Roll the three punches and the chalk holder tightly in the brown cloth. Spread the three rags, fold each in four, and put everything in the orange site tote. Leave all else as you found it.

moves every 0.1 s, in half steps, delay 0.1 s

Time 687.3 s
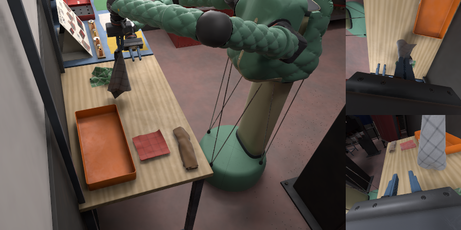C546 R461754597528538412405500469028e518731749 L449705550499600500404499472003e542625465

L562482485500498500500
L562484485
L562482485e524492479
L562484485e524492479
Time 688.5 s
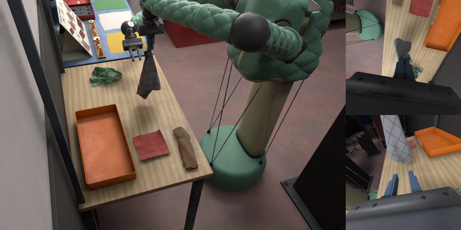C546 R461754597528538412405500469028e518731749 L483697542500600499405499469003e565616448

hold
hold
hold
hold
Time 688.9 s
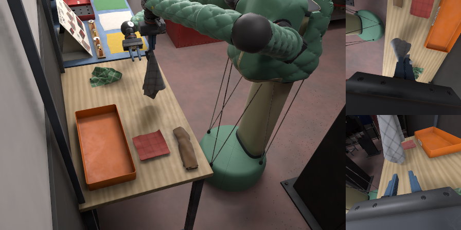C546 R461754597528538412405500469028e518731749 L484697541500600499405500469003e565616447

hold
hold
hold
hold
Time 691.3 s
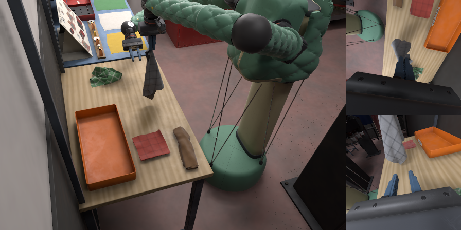C546 R461754597528538412405500469028e518731749 L484697541500600499405500469003e565616447

hold
hold
hold
hold
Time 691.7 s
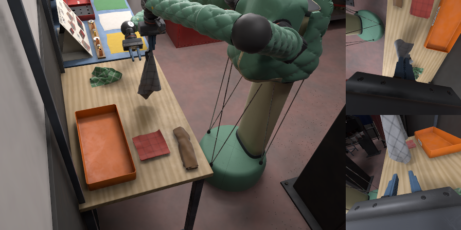C546 R461754597528538412405500469028e518731749 L484697541500600499405500469003e565616447

hold
hold
hold
hold
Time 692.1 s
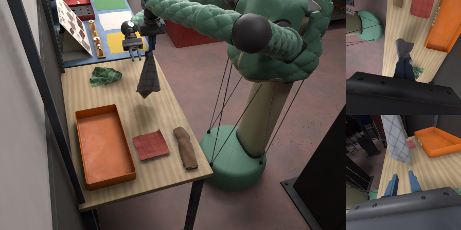C546 R461754597528538412405500469028e518731749 L484697541500600499405500469003e565616447

hold
hold
hold
hold
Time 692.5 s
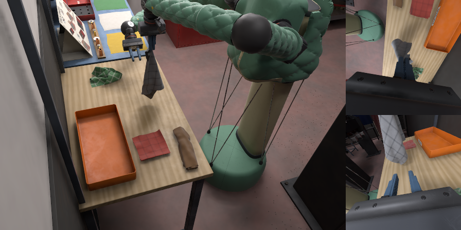C546 R461754597528538412405500469028e518731749 L484697541500600499405500469003e565616447

hold
hold
hold
hold
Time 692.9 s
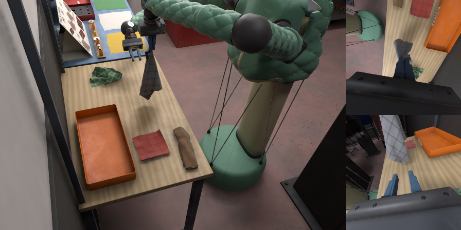C546 R461754597528538412405500469028e518731749 L484697541500600499405500469003e565616447

hold
hold
hold
hold
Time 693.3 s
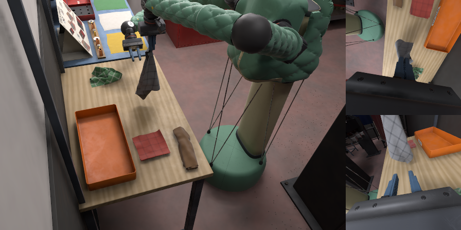C546 R461754597528538412405500469028e518731749 L484697541500600499405500469003e565616447

hold
hold
hold
hold
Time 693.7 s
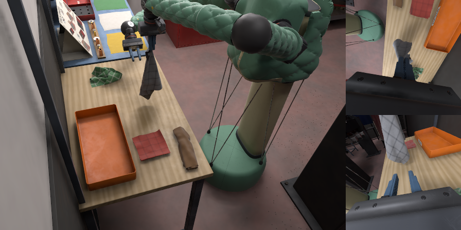C546 R461754597528538412405500469028e518731749 L484697541500600499405500469003e565616447

hold
hold
hold
hold
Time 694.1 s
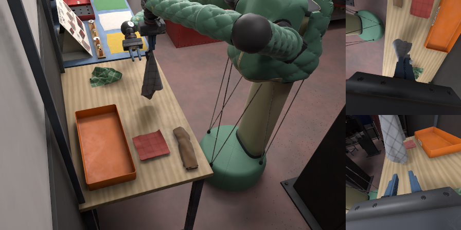C546 R461754597528538412405500469028e518731749 L484697541500600499405500469003e565616447

hold
hold
hold
hold
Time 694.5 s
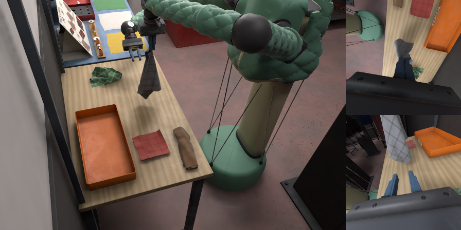C546 R461754597528538412405500469028e518731749 L484697541500600499405500469003e565616447

hold
hold
hold
hold
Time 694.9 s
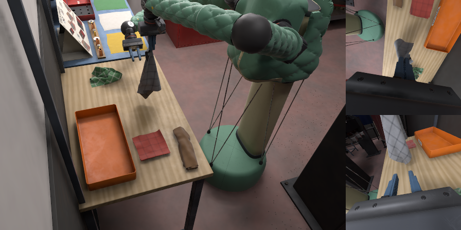C546 R461754597528538412405500469028e518731749 L484697541500600499405500469003e565616447

hold
hold
hold
hold
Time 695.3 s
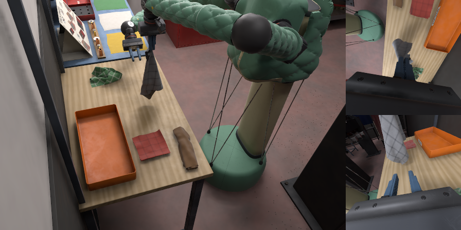C546 R461754597528538412405500469028e518731749 L484697541500600499405500469003e565616447

hold
hold
hold
hold
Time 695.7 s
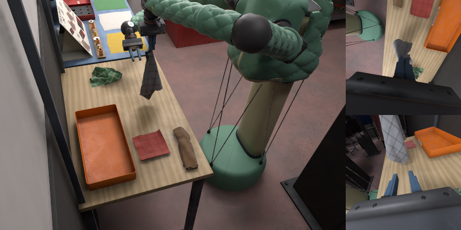C546 R461754597528538412405500469028e518731749 L484697541500600499405500469003e565616447

hold
hold
hold
hold
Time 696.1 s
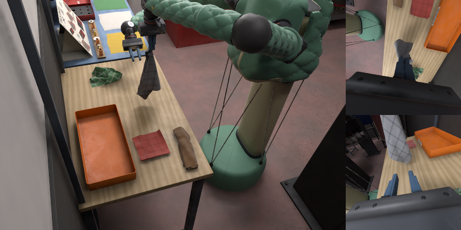C546 R461754597528538412405500469028e518731749 L484697541500600499405500469003e565616447

L503496500501502501500
L503496500501506501500
R504496496 L503496497500512500500e488506505
R504496493499500499500 L503498497500516500500
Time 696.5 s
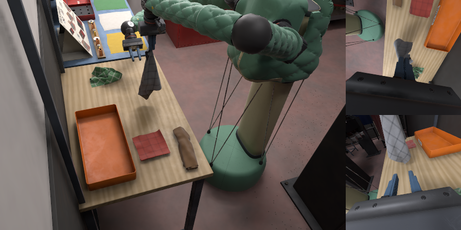C546 R461754597528538412405500469028e518731749 L484697541499600500404499471003e565617447

R505496491 L504496498500520500500
R505496491497500500500 L504498498500522500500
R508494488 L503496500500524500500
R508496485497500500500 L503498500500524500500
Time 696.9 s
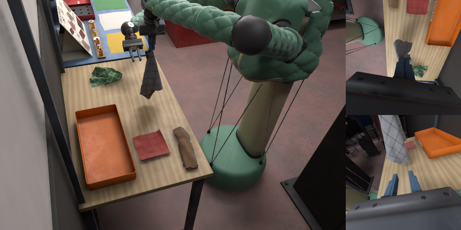C546 R462754595529537412405500469028e518731748 L484697541500600500401500485003e565618446

R509494484 L504498498500524500500e487512502
R510494482497500497500 L504496498500524500500
R509494481496500499500 L503494500501524501500
R509496481496500499500 L503498500501524501500
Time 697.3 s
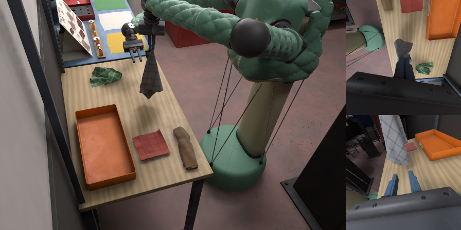C546 R463753593529535411405500469028e517733747 L484697541500600500400500502003e565619445

R509494481496502499500 L504498498500522500500
R512494481 L504498498500522500500
R510494482497500500500 L504496498500524500500e487512502
R509494481496500499500 L504496498500524500500
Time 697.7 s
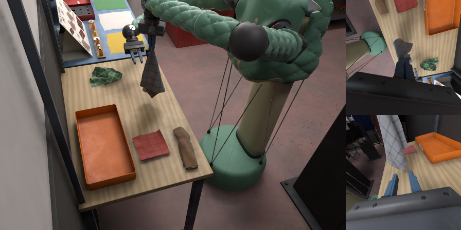C546 R464753589529532410405500470028e517735745 L484697541500600500402500519003e564622444

R509496481496500499500 L501496499500524500500
R509496481496500499500 L501498499500524500500
R509494481 L503496497500524500500
R510494482497500500500 L504496498500524500500e490512502
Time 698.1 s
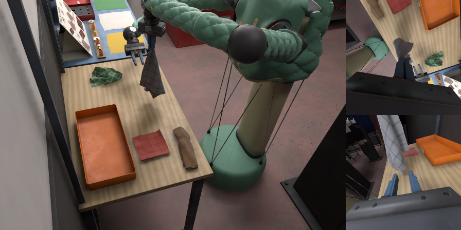C546 R466752585529529409405500470028e516738743 L484697541500600500407500536003e563624444

R510494482496500499500 L504496498501524501500
R509496481 L504496501501524501500
R509494481496500499500 L504496498500524500500
R508494483 L504498498500522500500
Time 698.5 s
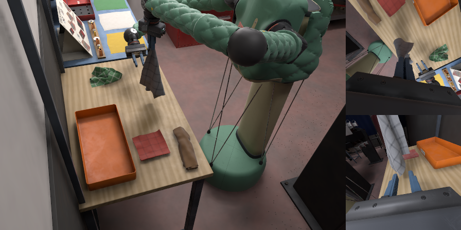C546 R467752582529527408405500470028e515740741 L484697541499600500414499552003e563625443

R507496490 L501498499500514500500
L503498500
L503496500500500500500
L504496498
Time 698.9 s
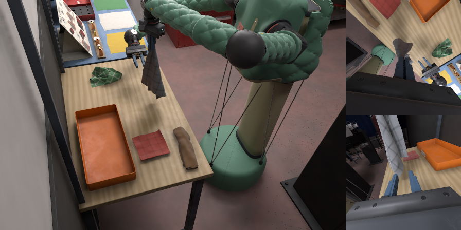C546 R468751579529525408405500470028e515741740 L484697541500600500420500561003e562627442

hold
hold
hold
hold
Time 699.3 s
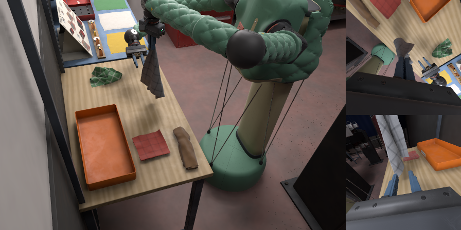C546 R468751579529525408405500470028e515741740 L484697541500600500420500560003e563627442

R503498497 L503498500500502500500e489502506
R505496491499500499500 L503498500500510500500e489504506
R508496485496500499500 L504496498500518500500e489510503
R509496481496500499500 L504496498500522500500
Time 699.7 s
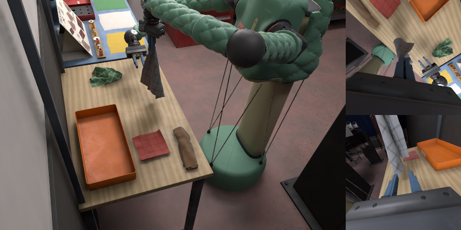C546 R468751579529525408405500470028e515741739 L484697541500600500422500562003e563626443

R510494480496500499500 L504496498500524500500
R509494481 L504498498500524500500
R509494481497500500500 L504498498501524501500
R510494482497500500500 L503498500501524501500e490510502
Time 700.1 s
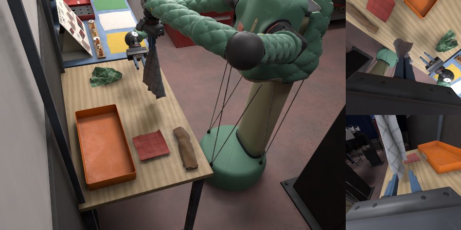C546 R469751575530522407405500470028e514744737 L484697541500600500433500575003e562628442

R510494482496500499500 L503496500500524500500
R509494484496500499500 L503496500500524500500
R508496485 L504498498500522500500
R506496487497500500500 L503496497500524500500
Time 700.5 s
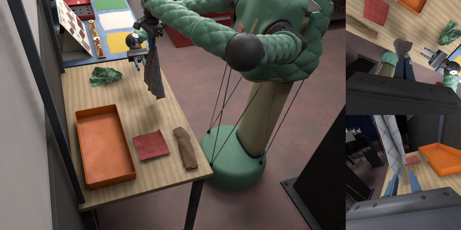C546 R471750572530519407405500469028e514746734 L484697541500600500447500585003e562629441

R506496487 L504496498500524500495
R505496491499500499500 L504498498500522500500
R505496494 L504498498500520500500
R504496496 L503496500500514500500
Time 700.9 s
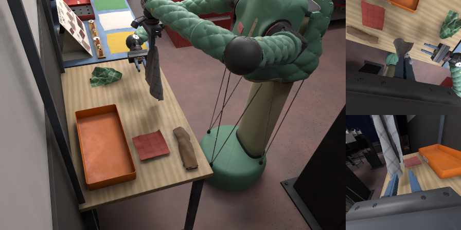C546 R472750569530518406405500469028e513748733 L484696541500600500462500593003e561632441

L503496500500508500500e490506505
L503496500500504500500e493502505
R504498498
hold
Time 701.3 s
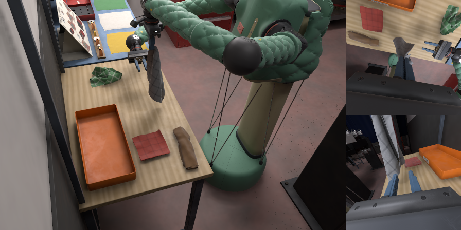C546 R472750569530518406405500469028e513748733 L484696541500600500469500595002e561632441

hold
hold
hold
hold
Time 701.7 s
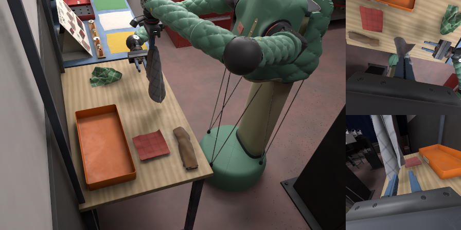C546 R472750569530518406405500469028e513748732 L484696541500600500469500595002e561632441

hold
hold
hold
hold
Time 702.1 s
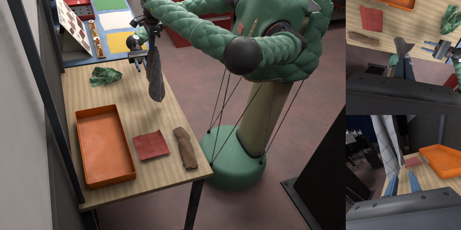C546 R472750569530518406405500469028e513748733 L484696541500600500469500595002e561632441

hold
hold
hold
hold
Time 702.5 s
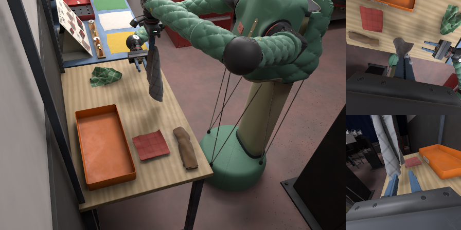C546 R472750569530518406405500469028e513748733 L484696541500600500469500595002e561632441

hold
hold
hold
hold
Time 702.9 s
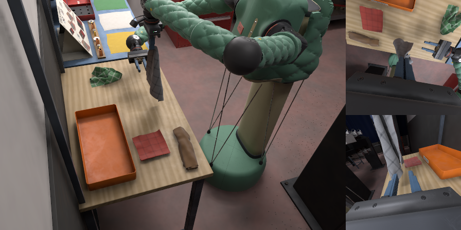C546 R472750569530518406405500469028e513748733 L484696541500600500469500595002e561632441

hold
hold
hold
hold
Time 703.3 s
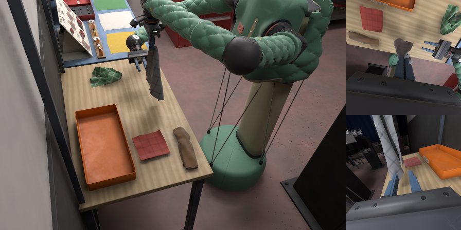C546 R472750569530518406405500469028e513748733 L484696541500600500469500595002e561632441

hold
hold
hold
hold
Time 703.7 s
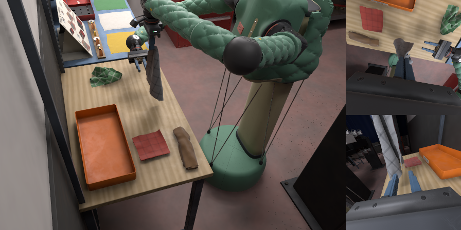C546 R472750569530518406405500469028e513748733 L484696541500600500469500595002e561632441

hold
hold
hold
hold
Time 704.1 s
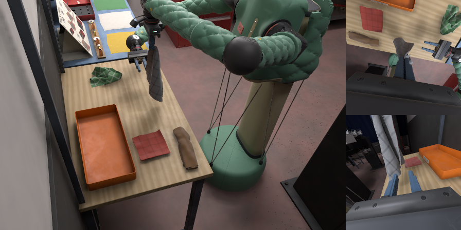C546 R472750569530518406405500469028e513748733 L484696541500600500469500595002e561632441

hold
hold
hold
hold
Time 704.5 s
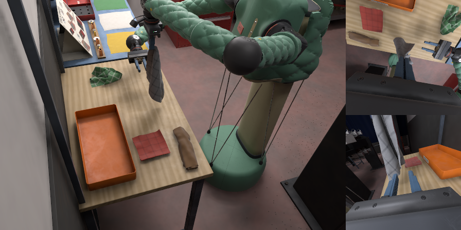C546 R472750569530518406405500469028e513748733 L484696541500600500469500595002e561632441

hold
hold
hold
hold
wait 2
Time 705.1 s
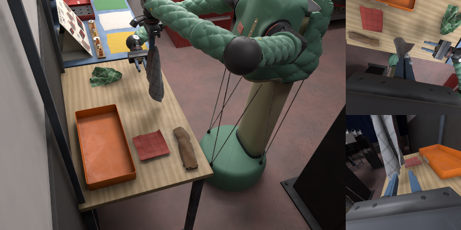C546 R472750569530518406405500469028e513748733 L484696541500600500469500595002e561632441

hold
hold
hold
hold
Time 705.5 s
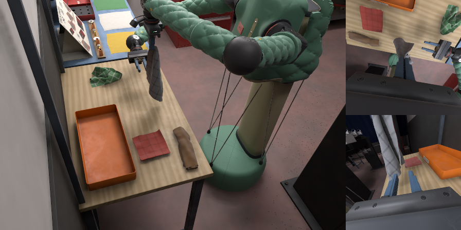C546 R472750569530518406405500469028e513748733 L484696541500600500469500595002e561632441

hold
hold
hold
hold
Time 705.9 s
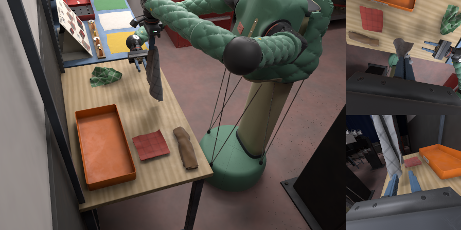C546 R472750569530518406405500469028e513748733 L484696541500600500469500595002e561632441

hold
R501496499500500500494
R503496497
R505496494
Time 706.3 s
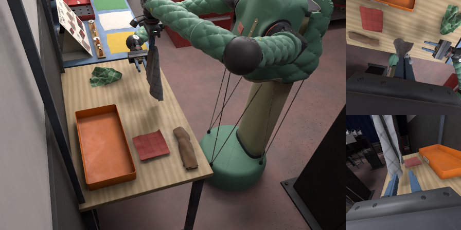C546 R472750569530517406405500469023e513748732 L484696541500600500469500595002e561632441

R507498490499498501500
R508496485499496501500e487506478
R509496481500496500500
R509496478500496500500
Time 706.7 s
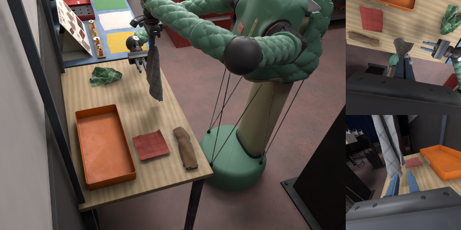C546 R473750567532517407405500468022e512749731 L484696541500600500469500595002e561632441

R509496478500496500500
R510496480500494500500
R512496478501494501500
R512496478
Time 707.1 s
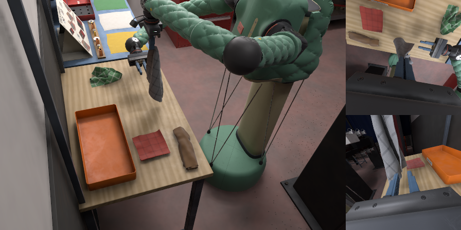C546 R474750562535517408407500464022e510749727 L484696541500600500469500595002e561632441

R512496478500496500500
R512498478
R512498478
R510498480
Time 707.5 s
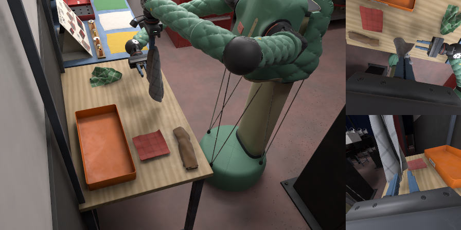C546 R476750558537517409408500462022e508751723 L484696541500600500469500595002e561632441

R510500480
R512502478
R512502478
R510500480
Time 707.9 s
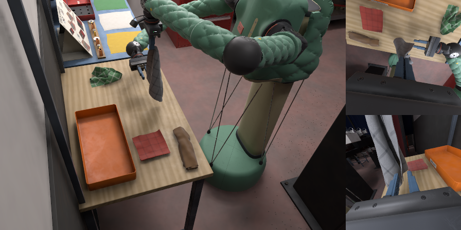C546 R478750554537517409407500462022e506752720 L484696541500600500469500595002e561632441

R510500482
R509500484
R508498488
R505498491
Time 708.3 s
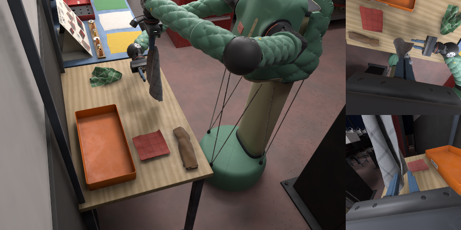C546 R479751550537517409407500462022e505753718 L484696541500600500469500595002e561632441

hold
hold
hold
hold
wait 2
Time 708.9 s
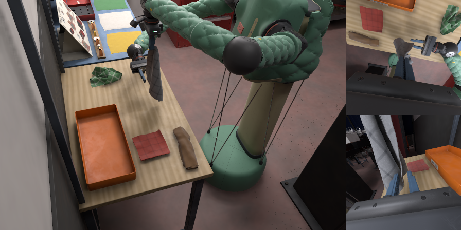C546 R479751550537517409407500462022e505753717 L484696541500600500469500595002e561632441

hold
hold
hold
hold
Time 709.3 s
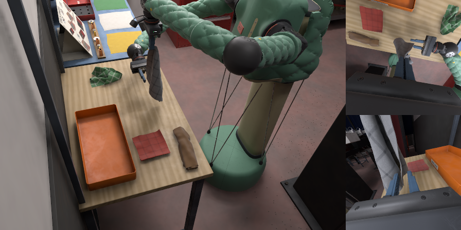C546 R479751550537517409407500462022e505753717 L484696541500600500469500595002e561632441

hold
hold
hold
hold
R503498500500498500478
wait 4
